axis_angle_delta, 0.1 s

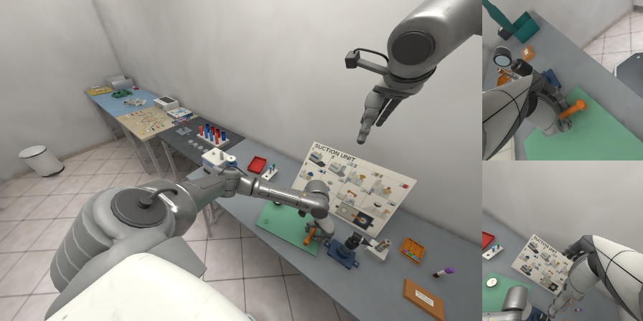R 618 55 530, 0 0 -100, 100 0 0, 104, tips 9 -10 133, 25 112 135, 7 113 135, -11 113 131. L 568 33 40, 1 25 -97, 4 97 25, 21, tips 15 -31 134, 26 -66 135, 7 -70 135, -11 -44 71. Base. Camera 122 56 742, 58 49 -65, 65 -76 0

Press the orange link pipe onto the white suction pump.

right position: 0.0 0.0 0.0; rotation: -0.99 0.09 0.04 0.1
left gripper: 1.4; thumb: 0.1 -0.4 0.0; index: 0.0 0.5 0.0; middle: 0.0 0.4 0.0; ring: 0.0 0.0 0.0
base: 0.0 0.0 0.0
